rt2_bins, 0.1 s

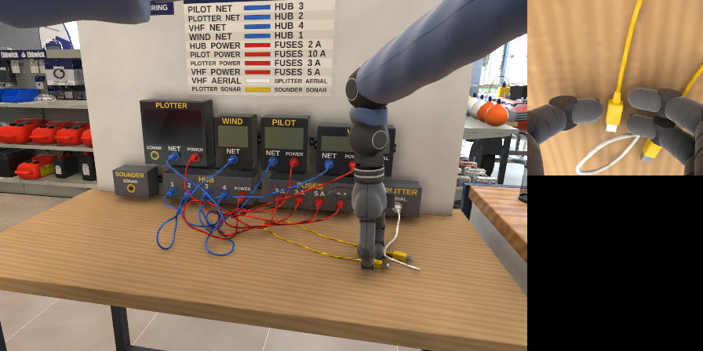R 664 -559 12, -2 -8 -100, 100 -8 -1, 24, tips 0 -24 159, 15 22 160, -15 23 160. Base. Camera -103 -538 413, 93 26 -28, 27 -96 0

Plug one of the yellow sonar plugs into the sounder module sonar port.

0 128 128 127 128 128 128 214 128 128 128 128 128 128 128 128 128 128 128 128
